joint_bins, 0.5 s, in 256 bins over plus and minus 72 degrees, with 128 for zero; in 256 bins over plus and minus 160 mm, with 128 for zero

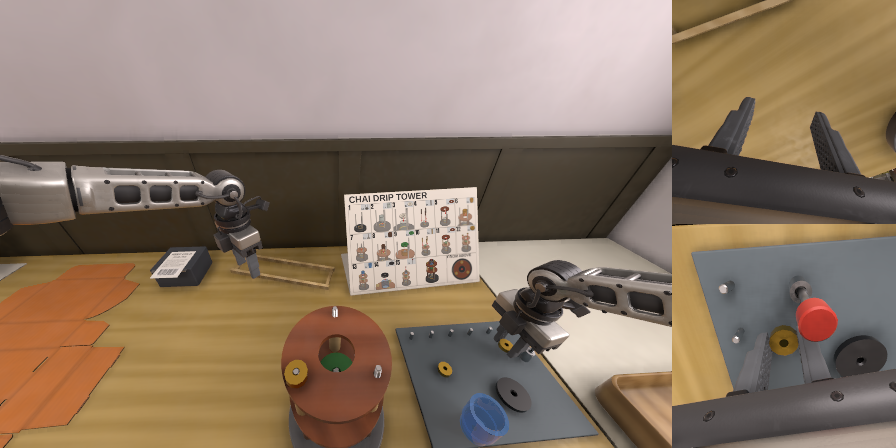R joints 92 45 -125 82 -84 57 -81, 483 -302 42, 0 0 -100, -90 -43 0, 27. L joints 105 54 -119 90 -81 73 3, 480 320 161, 0 0 -100, -50 -87 0, 58. Torso joints 457. Base. Camera 127 19 550, 82 18 -54, 21 -98 0

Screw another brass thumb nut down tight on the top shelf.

143 125 133 155 125 142 128 43 128 128 128 128 128 128 128 134 128 128 128 128
